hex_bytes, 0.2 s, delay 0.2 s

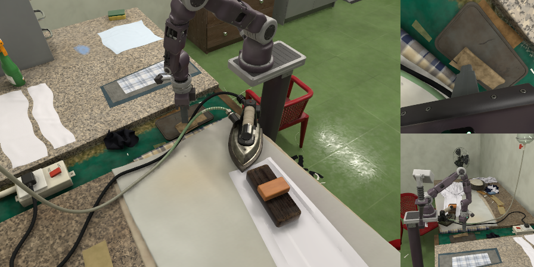R -74 795 827, 1 100 -1, 0 1 100, 0. Camera 819, -2 73 69, 100 2 0

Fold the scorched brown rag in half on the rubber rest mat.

80080086C7F3814802FED
